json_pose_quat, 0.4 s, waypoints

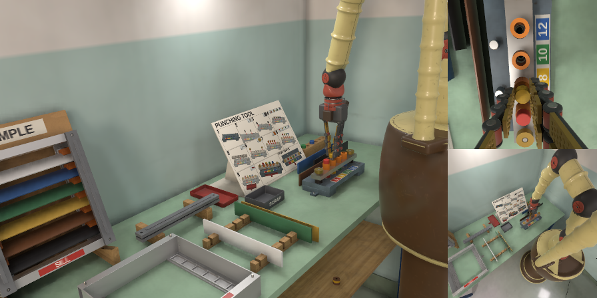R 475 30 951, -1 0 -100, -94 -35 1, 20. Base. Camera -640 997 1483, 86 -40 -33, -44 -89 -7
{"arm": {"position": [0.475, 0.030, 0.951], "rotation": [0.002, 0.822, -0.570, -0.005], "gripper": 0.020}, "base": [0.000, 0.000, 0.000]}

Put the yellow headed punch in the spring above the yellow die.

{"arm": {"position": [0.475, 0.031, 0.948], "rotation": [0.001, 0.822, -0.569, -0.001], "gripper": 0.000}}
